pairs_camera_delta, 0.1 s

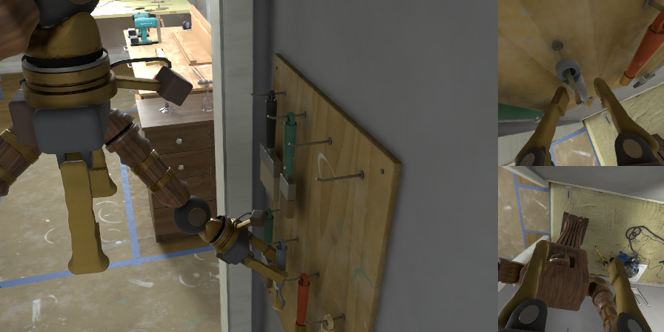R -140 47 455, 0 87 49, 17 48 -86, 100. L 56 201 1019, 78 52 34, 5 49 -87, 44. Camera 1846, 0 -87 -49

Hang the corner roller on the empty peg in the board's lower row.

R: position x=+0 y=+0 z=+0 rotation rx=+0.1 ry=+0.0 rz=-0.1 | L: position x=-27 y=+0 z=-2 rotation rx=+0.2 ry=+0.0 rz=+0.0
